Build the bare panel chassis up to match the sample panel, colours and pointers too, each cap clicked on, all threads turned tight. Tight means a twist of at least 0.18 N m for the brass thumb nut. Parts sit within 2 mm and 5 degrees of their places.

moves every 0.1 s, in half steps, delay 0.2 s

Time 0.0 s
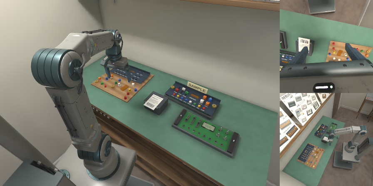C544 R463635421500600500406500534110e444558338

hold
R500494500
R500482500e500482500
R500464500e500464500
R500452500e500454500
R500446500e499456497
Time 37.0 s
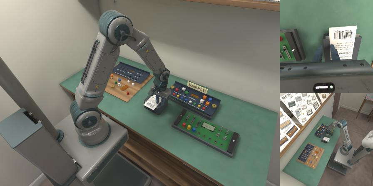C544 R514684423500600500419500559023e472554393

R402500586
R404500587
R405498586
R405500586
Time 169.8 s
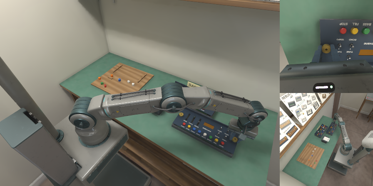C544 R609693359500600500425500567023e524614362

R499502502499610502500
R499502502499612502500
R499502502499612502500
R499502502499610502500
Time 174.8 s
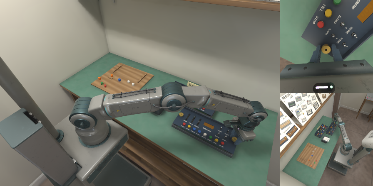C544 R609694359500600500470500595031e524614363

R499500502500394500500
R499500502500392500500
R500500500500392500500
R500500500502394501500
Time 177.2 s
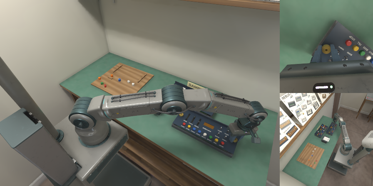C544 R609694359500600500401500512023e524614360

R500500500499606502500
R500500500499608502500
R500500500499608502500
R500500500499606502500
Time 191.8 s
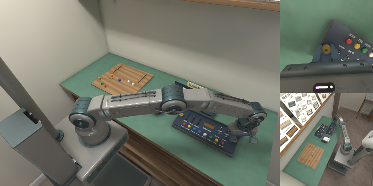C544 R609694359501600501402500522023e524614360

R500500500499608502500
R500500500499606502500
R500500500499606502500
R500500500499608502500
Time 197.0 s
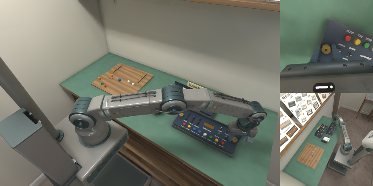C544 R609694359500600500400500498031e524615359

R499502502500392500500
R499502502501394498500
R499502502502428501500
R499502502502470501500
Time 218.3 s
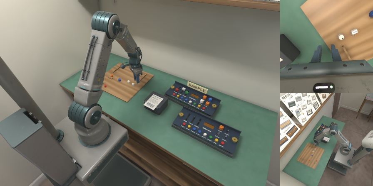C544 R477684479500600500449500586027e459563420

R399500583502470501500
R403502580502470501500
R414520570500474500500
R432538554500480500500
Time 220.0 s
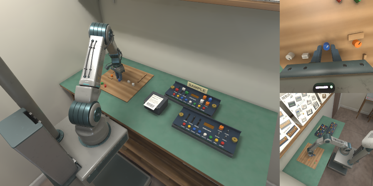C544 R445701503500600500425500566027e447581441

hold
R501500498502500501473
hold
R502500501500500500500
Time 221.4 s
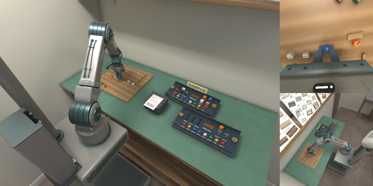C544 R446694503500600500425500566019e446576438

R581456436498534499500
R597480424499540502500
R600494419499542502500
R601500417498544499500
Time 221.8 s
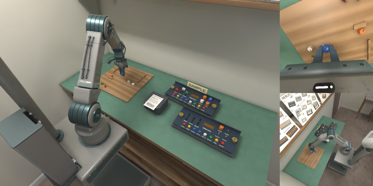C544 R460683492500600500440500580019e452566427

R603500418498544499500
R602498420500542500500
R602500420500542500500
R601500417498544499500
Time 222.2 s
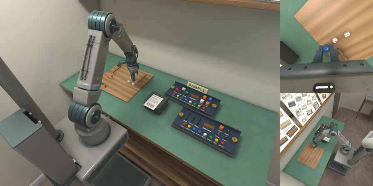C544 R481683474500600500468500595019e459561418

R601500417498544499500
R602500420500542500500
R602500420500542500500
R603500418498542499500
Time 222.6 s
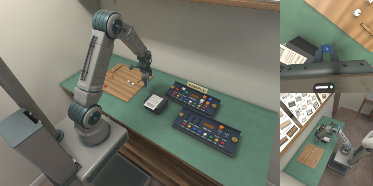C544 R503683457500600500500500600019e466559410

R600500419498542499500
R600500419501544498500
R602500420501544498500e548512469
R601500417500542500500
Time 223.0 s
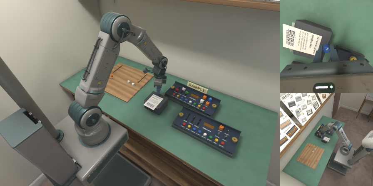C544 R524683439500600500531500595019e475560405

R603500418498542499500
R602500420498544499500
R600502419500544500500
R601502417500542500500
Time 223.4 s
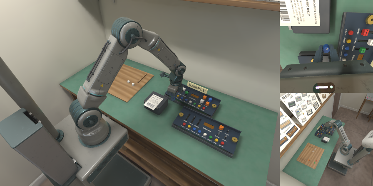C544 R546683422500600500559500580019e485565399

R603500418501542498500
R602500420501542498500
R600500419498544499500
R600502419498544499500
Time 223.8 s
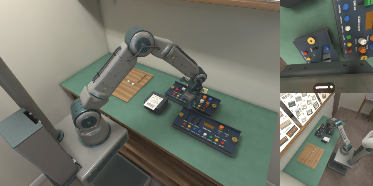C544 R567683404500600500581500558019e497573394

R602502420501542498500
R603500418501542498500
R600500419500542500500
R592504426500540500500
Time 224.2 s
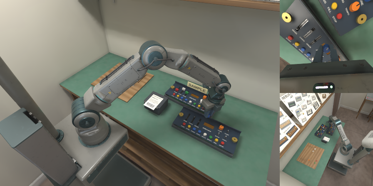C544 R588683387500600500596500529019e510586387

R582510434499534497500
R556518456499522497500
R530524474501512498500
R511516490501506498500
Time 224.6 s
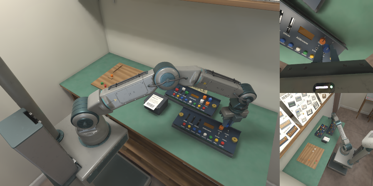C544 R605685373499600500600501505019e520605378

hold
hold
hold
hold
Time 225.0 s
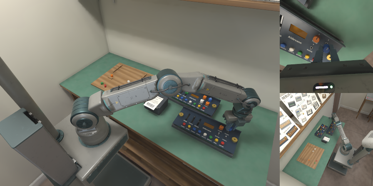C544 R606687372500600500600500503019e521607377

R500506500
R499512502
R499516502
R500514500
R500516500500502500500
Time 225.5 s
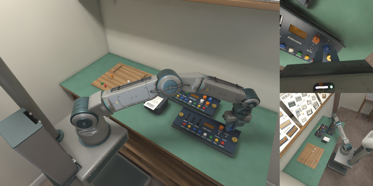C544 R606688372500600500600500503019e521608377

R500516500
R500518500
R498518499
R498518499
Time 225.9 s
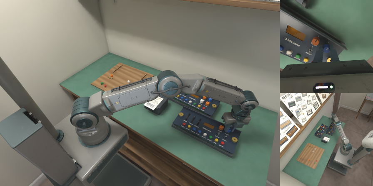C544 R606692372500600500600500502019e522610377

R500518500
hold
hold
R498508499
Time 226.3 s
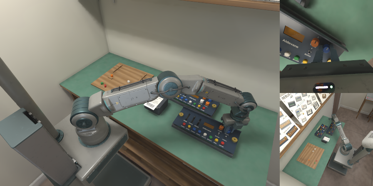C544 R606693372501600500600499502019e522611377

R498500499
R498498499
hold
hold
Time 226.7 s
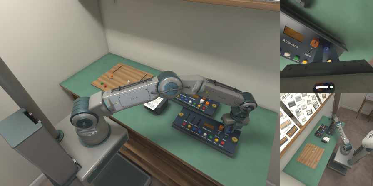C544 R606693372500600500600500502019e522610377

R498496499
R500494500
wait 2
R498496499500498500510
R498500499500498500505
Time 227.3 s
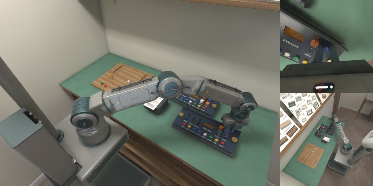C544 R606693372500600500600500502019e522610377

R498502499499500502500
R500504500
hold
hold
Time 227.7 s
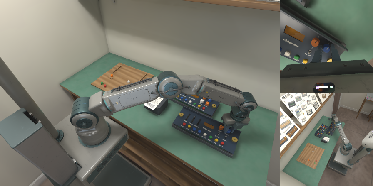C544 R606693372500600500600500502024e522611377

hold
hold
R498480504
R491460509
R466452530
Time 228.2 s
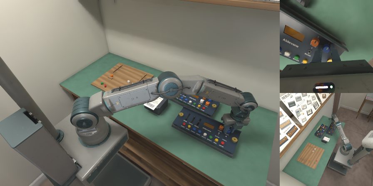C544 R606692372500600500600500502024e522610377

R438460553500498500503
R415474573500496500500
R404488583500494500500
R400498586
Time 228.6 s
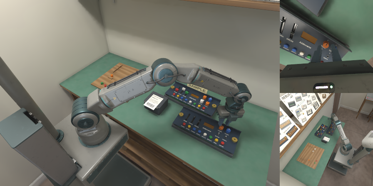C544 R595684382500600500600500504027e514593386

R400500586499496502500
R400500586499496502500
R397498587500494500500e437446539
R397498587e437452535
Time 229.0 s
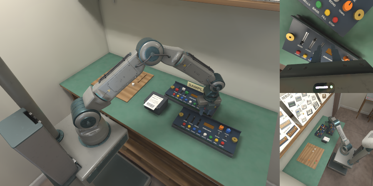C544 R574684401500600500600500507027e500578397

R400498586499496502500
R399500587499496502500
R401500588500494500500
R400498586
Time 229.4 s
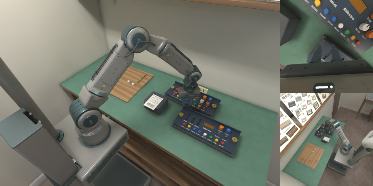C544 R553684419500600500599500511027e486569405

R400498586499496502500
R400500586499496502500
R400500586500494500500
R400500586500494500500
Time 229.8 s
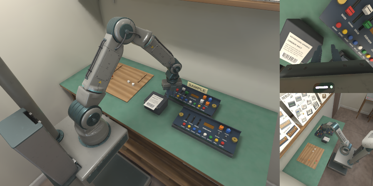C544 R531684438500600500599500514027e473565413

R400500586
R400500586500496500500
R400500586500496500500
R399500587502496501500e449502525
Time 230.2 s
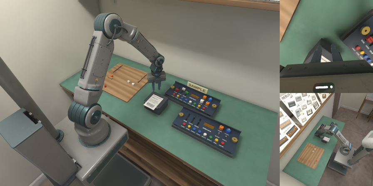C544 R510684456500600500599500517027e460563420

R399500587502494501500
R402498586500494500500
R403502585499496502500
R414520575499496502500
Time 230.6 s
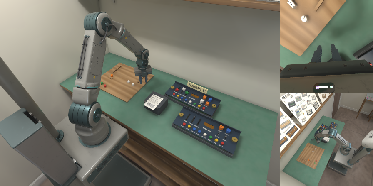C544 R489684474500600500598500521027e448564426

R431538558
R460546534
R482540514
R499524502
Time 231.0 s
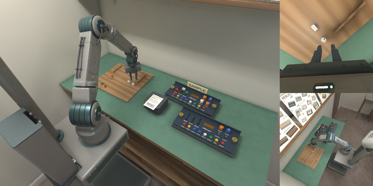C544 R474690487500600499597500523027e441571434

hold
hold
hold
R499518497
R495538496
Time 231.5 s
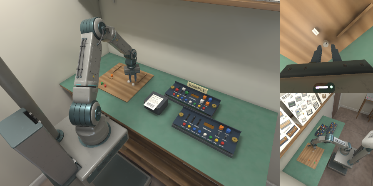C544 R474693488500600500597500523027e442572436

R497546496
R498540499
R500524500
hold
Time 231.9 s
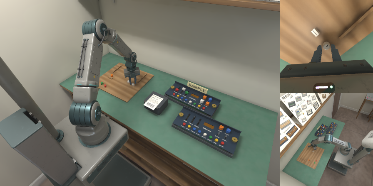C544 R473700487500600500597500523027e443577439

hold
R501498498501500498473
hold
R500500500
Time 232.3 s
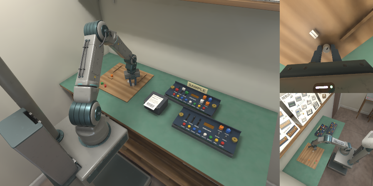C544 R473702487500600500597500523027e443577439

hold
hold
hold
R500478500
R501454498
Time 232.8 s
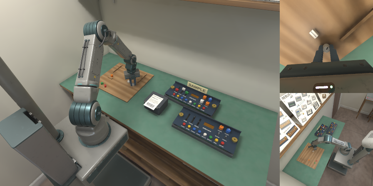C544 R473702487500600500597500523019e442577439

R506424496
R516410485
R544426459499502502500
R572456428499506502500
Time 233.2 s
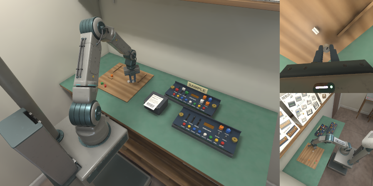C544 R475688486501600500597499523019e441569433

R590482412500508500500
R594494409500506500500e556478460
R592498408500506500500
R594500407500506500500
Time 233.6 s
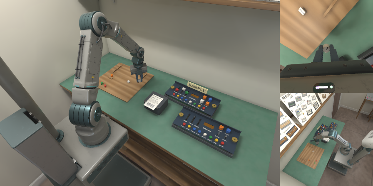C544 R492683469500600501598500518019e449562423

R594500407498508499500
R594500407498508499500
R594500409500506500500
R594500409500506500500
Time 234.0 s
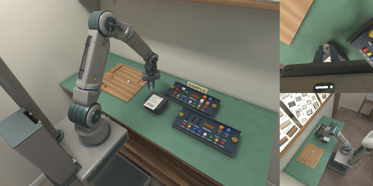C544 R512683449500600500599500513019e461561416

R594500407500506500500
R592500408500508500500
R594500409500508500500
R594500407498506499500
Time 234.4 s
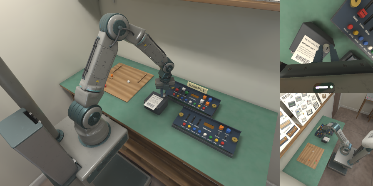C544 R531683430500600500600500508019e473562409

R594500407498506499500
R594500409500508500500
R594502409501508498500
R594502409501506498500
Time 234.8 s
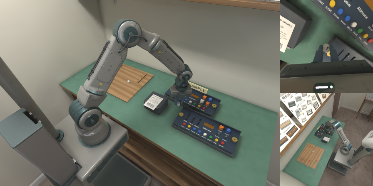C544 R551682410500600500600500503019e486567402

R594500409500506500500
R594500407500508500500e563542450
R594500407501508498500
R592500408501506498500
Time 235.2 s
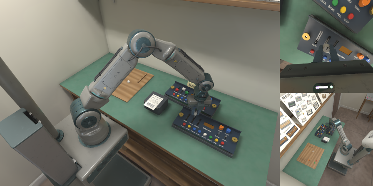C544 R571683390499600500600501498019e499575393

R586504416500506500500
R574510427500506500500
R552518450
R529522472
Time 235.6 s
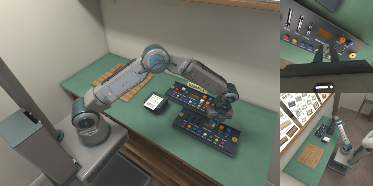C544 R589683372499600500600501493019e511587383

R511516490
hold
R500500500
hold
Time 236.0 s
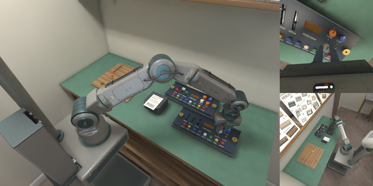C544 R593687368500600500600500493019e514592380

hold
R499506502
R499512502
R499516502
R500514500
R498514499
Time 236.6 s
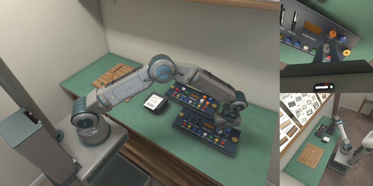C544 R593688369500600500600500493019e515593380

R500516500
R500518500
R500518500
R500518500
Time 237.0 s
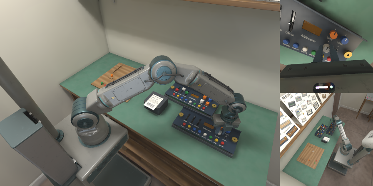C544 R593692369500600500600500493019e516594380

R500516500
R500516500
R500514500
R500506500
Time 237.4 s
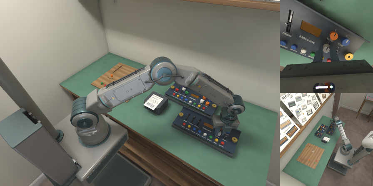C544 R593693369500600500600500493019e516595380

R500498500
R500496500
hold
hold
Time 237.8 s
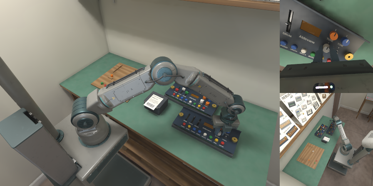C544 R593693369500600500600500493019e516595381

R500498500500500500510
R500500500500500500505
hold
hold
hold
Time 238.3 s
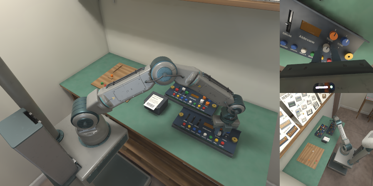C544 R593693369500600500600500493024e516595381

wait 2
R497482501
R492462507500498500500
R469452528500490500500
R443458551500482500503
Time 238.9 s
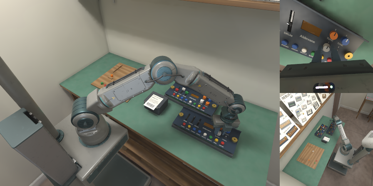C544 R592690369500600500600500493024e515592381

R422472572500474500500
R409490581500470500500
R405498584500470500500
R403500585499470502500
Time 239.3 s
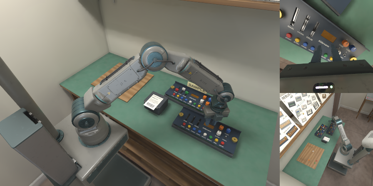C544 R577684383500600500599500511027e504578388

R403498585499468502500
R403500585500468500500
R405498584500470500500
R405498586499470502500
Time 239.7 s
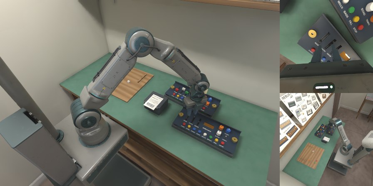C544 R557684401501600500594499533027e491568396

R405500586499468502500
R403500585502468501500
R404500583502470501500e452478517
R404500583499470502500e453482520
